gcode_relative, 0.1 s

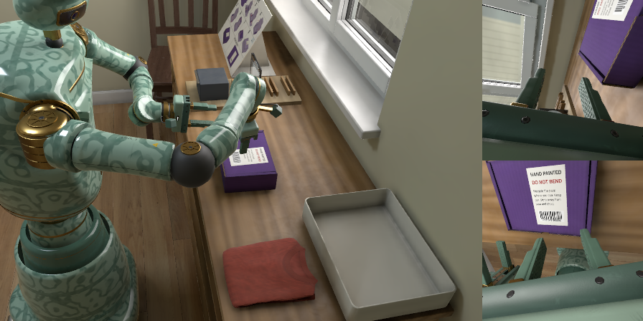R 553 -84 169, 1 28 -96, 12 -95 -27, 50. L 503 103 136, 99 -6 -14, -14 1 -99, 50. Base. Camera 306 -1047 931, 19 74 -64, 97 -22 4

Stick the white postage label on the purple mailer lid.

T2 G91 G1 X-2.1 Y7.7 Z5.5
